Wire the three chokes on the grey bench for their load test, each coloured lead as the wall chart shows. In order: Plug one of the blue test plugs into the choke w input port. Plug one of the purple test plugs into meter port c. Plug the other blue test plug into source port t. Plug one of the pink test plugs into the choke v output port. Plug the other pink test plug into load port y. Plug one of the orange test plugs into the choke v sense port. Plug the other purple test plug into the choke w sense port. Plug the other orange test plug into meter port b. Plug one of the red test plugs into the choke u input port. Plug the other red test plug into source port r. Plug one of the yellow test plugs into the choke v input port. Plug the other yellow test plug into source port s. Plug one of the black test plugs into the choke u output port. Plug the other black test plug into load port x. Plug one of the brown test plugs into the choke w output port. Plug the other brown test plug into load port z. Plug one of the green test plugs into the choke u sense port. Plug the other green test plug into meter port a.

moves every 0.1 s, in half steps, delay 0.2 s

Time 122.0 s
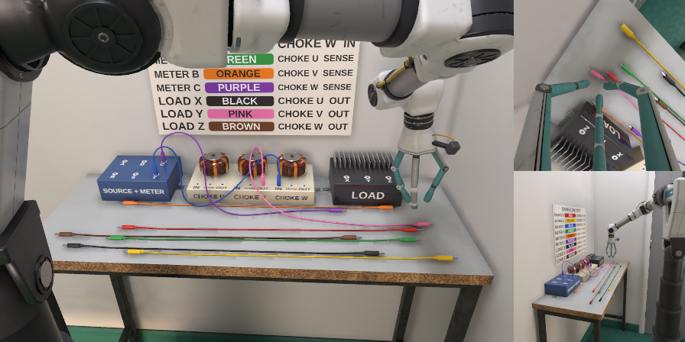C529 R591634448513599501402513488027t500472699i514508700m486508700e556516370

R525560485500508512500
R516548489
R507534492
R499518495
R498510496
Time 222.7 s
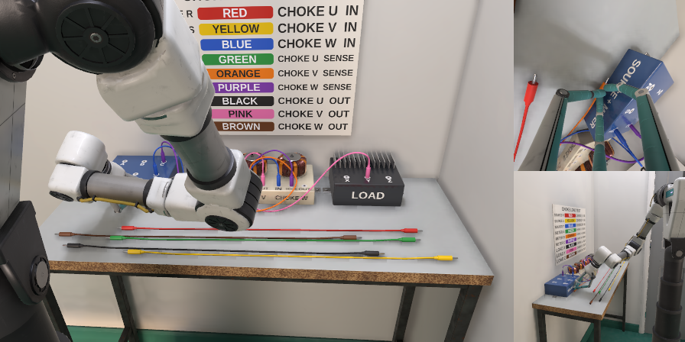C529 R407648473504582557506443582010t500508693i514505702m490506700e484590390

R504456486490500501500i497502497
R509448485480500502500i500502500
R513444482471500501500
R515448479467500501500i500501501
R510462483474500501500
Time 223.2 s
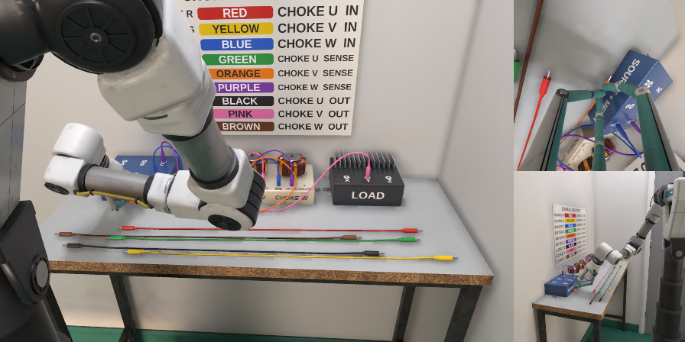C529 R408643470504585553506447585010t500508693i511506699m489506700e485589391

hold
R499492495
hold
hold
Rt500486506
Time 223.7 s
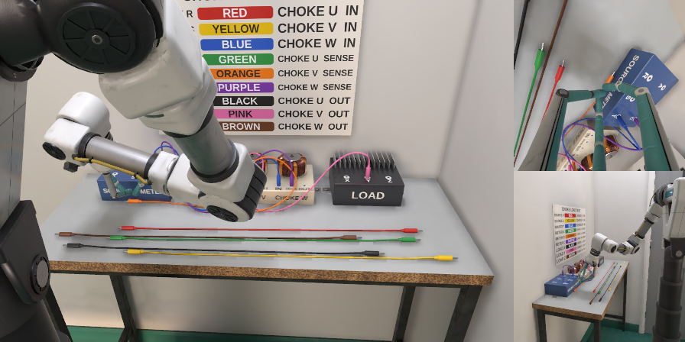C529 R410636467503592539507461592010t500508693i511507700m489506700e485588394

Rt500482506
Rt500483505
Rt500491501
hold
hold
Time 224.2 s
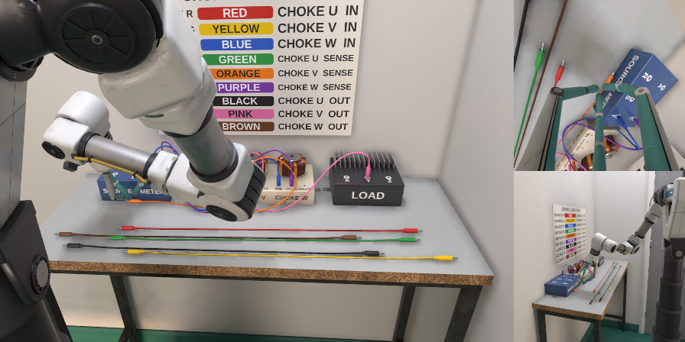C529 R410636467503592539507461592011t500491699i511507700m489506700e485588394

hold
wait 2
Rt500518495
hold
Rt500517495
hold
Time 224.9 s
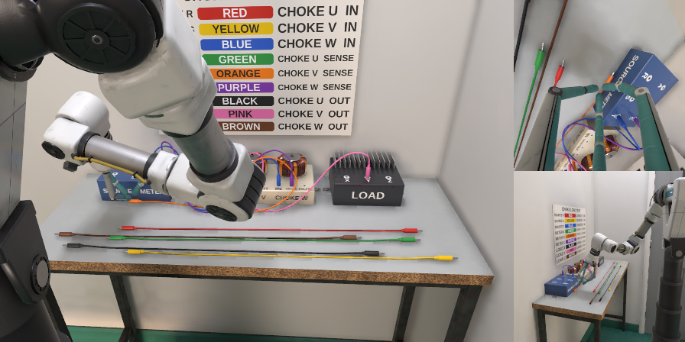C529 R410636467503592539507461592006t500501695i511507700m489506700e485588394

hold
hold
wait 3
R489516514514500499500e503500499
R479534532527500498500e497504493
R474548540534500497500e492508490
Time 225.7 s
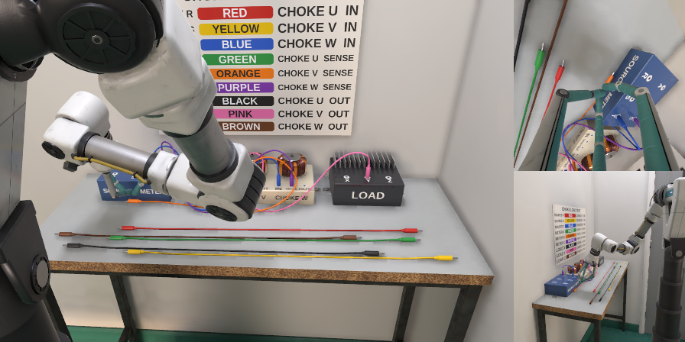C529 R410637467503591540507460591010t500508693i511507700m489506700e485588394

R475548539532500498500e487508490
R484540527522500499500
R491530515
R497520505
R498512499
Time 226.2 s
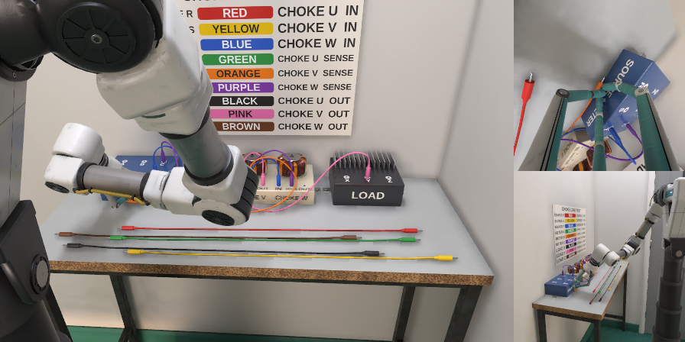C529 R406646476505582557506443582010t500508693i511507700m489506700e482589393

R499508495
R499506495
R498506492m499497501
R498504487m499494501
R498504485m498490501
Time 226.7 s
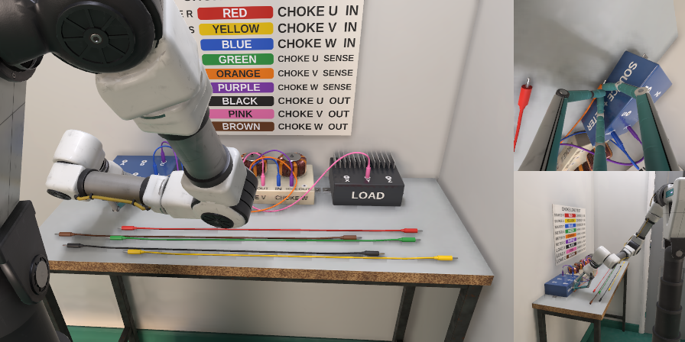C529 R406647476505582558506442581011t500508693i511507700m489510699e482589392

R499504483m499486500
R500498488m499486500
R499486497m501501499
R499484506m502509499
R500490516m501510500
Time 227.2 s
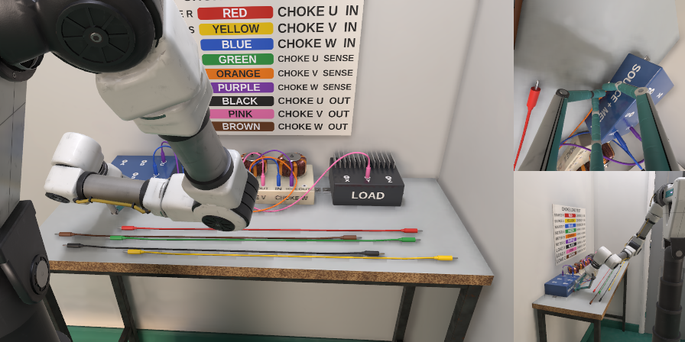C529 R406648474505582557506443582010t500508693i511507700m487496700e482590391

R500498516
R500504512
R498508503
R498510499
R498512496m499501501
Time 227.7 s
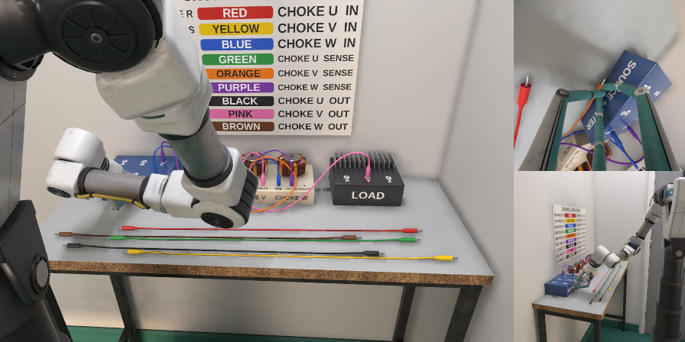C529 R406647476505582557506443582010t500508693i511507700m489506699e482589392

R499512495
R497510489m498499502
R499510483m498497503
R497508477m497494503
R498506476m498488501e511502493
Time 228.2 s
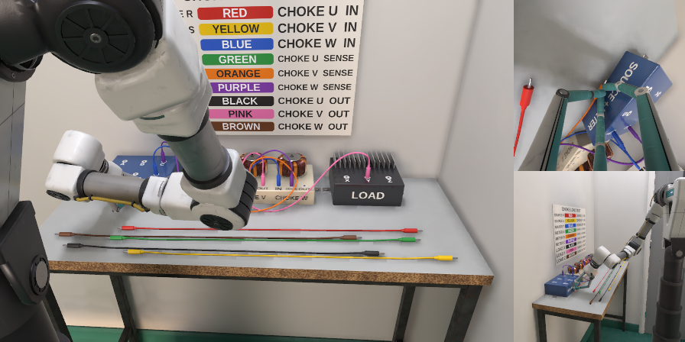C529 R406647475505582558506442581012t500508693i511507700m489511700e482590391

R498492480m499489499e513498498
R499472486497500501500m502499498
R502456485490500501500m503505497
R508448486480500502500m502507499
R513444482471500501500m500504500
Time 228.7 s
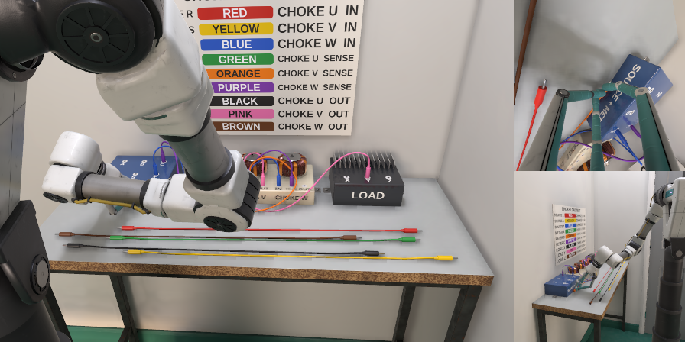C529 R406646471504582556506443582009t500508693i511507700m488500700e483590390

R515446479467500501500
R510462483474500501500
R504480489m500501500
hold
hold
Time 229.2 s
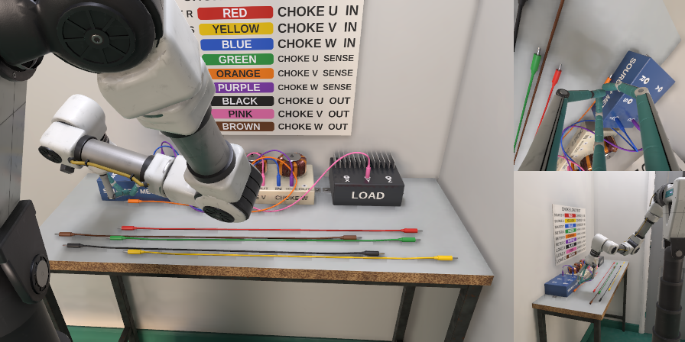C529 R408637467503592539507461592010t500508693i511507700m489506699e483588394

hold
Rt500486506
Rt500482506
Rt500483504
Rt500491501
hold
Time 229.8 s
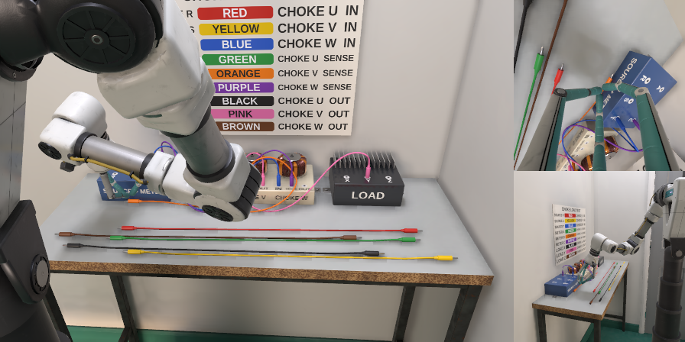C529 R408636467503592539507461592008t500496698i511507700m489507699e483588395

hold
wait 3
Rt500518495
hold
Rt500517495
hold
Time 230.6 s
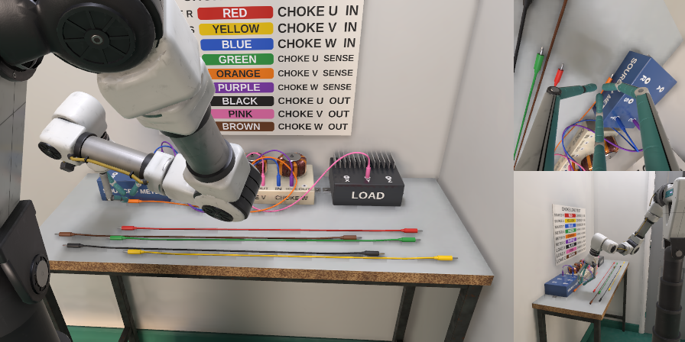C529 R408636467503592539507461592006t500497697i511507700m489507699e483588395

hold
hold
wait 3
R496516514514500499500
R493534531527500498500
R494548538534498497500
